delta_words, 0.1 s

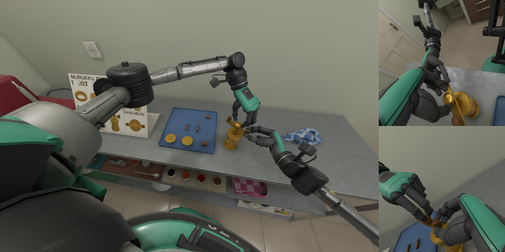R 228 411 310, -76 30 58, 61 0 79, 11, tips 15 33 124, 24 58 125, 6 59 126, -10 43 55, -22 42 51. L 196 383 352, 1 100 0, -61 0 79, 25, tips 14 -27 125, 24 -67 126, 6 -66 125, -10 -43 56, -22 -42 51. Base. Head 23 46. Camera 559, -2 76 65, 100 3 0

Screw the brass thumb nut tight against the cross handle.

R right 0 tipaway 0 close 11t500516495i498494498m500493497r500500500l500500500 L left 1 up 3 away 1 tipnear 1 ccw 26 open 5t501503500i500499500m500498500r500501503l500502504 B500500500
